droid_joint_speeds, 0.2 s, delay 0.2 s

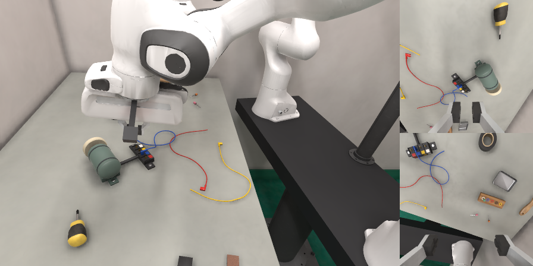R joints 23 -14 -13 136 -2 56 -183, 520 -283 260, 2 3 -100, 24 -97 -3, 80. L joints 15 21 13 104 -4 46 -66, 657 59 191, 12 -9 -99, 99 -9 13, 16. Camera 633 508 514, -22 -77 -60, -97 22 8

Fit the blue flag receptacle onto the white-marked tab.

[0.00, 0.00, 0.00, 0.00, 0.00, 0.00, 0.00, 0.00, 0.27, 0.09, -0.19, 0.04, 0.04, -0.25, 1.30, 0.80]
